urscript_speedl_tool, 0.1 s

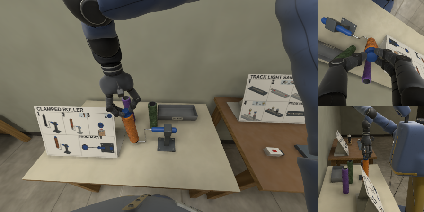R -148 335 324, 0 100 0, -93 0 -37, 19, tips 0 -22 176, 15 18 177, -15 21 177. Camera 1386, 0 69 72, 100 0 0

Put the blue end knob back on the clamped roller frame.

speedl(in_tool([0.003, 0.002, 0.002, -0.06, -0.04, 1.67]), a=5)
rq_move(249)
set_thumb([0.000, 0.000, 0.000])
set_index([0.000, 0.000, 0.000])
set_middle([0.000, 0.000, 0.000])
